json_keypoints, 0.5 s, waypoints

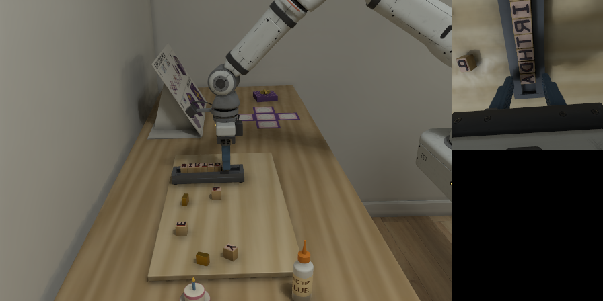R 657 -133 67, 0 0 -100, 3 -100 0, 44. Base. Camera 644 884 543, 1 -92 -40, -100 0 -2
{"arm": {"points": [656.7, -133.2, 186.6, 655.9, -101.3, 66.5, 657.9, -165.2, 66.6]}, "base": [0.0, 0.0, 0.000]}

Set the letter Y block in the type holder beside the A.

{"arm": {"points": [654.8, -34.5, 225.8, 645.0, -3.5, 105.9, 663.6, -64.6, 105.6]}, "base": [0.2, 0.0, 0.000]}
